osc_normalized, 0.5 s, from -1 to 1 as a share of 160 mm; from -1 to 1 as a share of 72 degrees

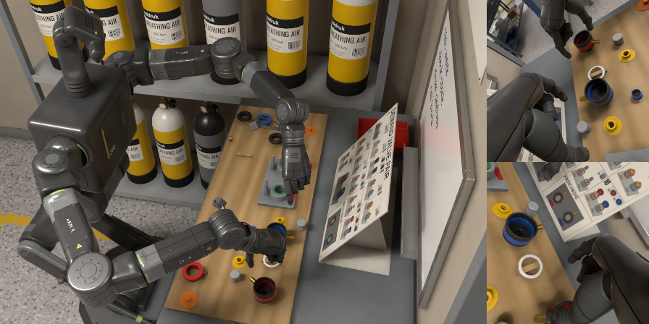R 565 -225 929, 0 0 -100, 81 58 0, 50, tips 15 2 124, 15 91 125, 6 44 74, -10 40 66, -21 39 59. L 587 -20 974, 0 1 -100, -25 97 1, 50, tips 15 -2 124, 15 -91 125, 6 -43 74, -9 -40 66, -21 -39 60. Base. Camera 735 -979 2049, -19 68 -70, 97 23 -5

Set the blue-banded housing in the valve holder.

[0.021, -0.314, -0.066, -0.003, -0.001, -0.030, -0.04, 0.000, 0.000, 0.000, 0.000, 0.000, 0.000, 0.000, 0.000, 0.000, 0.000, 0.000, 0.000, 0.000, 0.000, 0.000, -0.106, -0.434, -0.273, -0.003, 0.004, -0.160, -0.04, 0.000, 0.000, 0.000, 0.000, 0.000, 0.000, 0.000, 0.000, 0.000, 0.000, 0.000, 0.000, 0.000, 0.000, 0.000, 0.000, 0.000, 0.000]
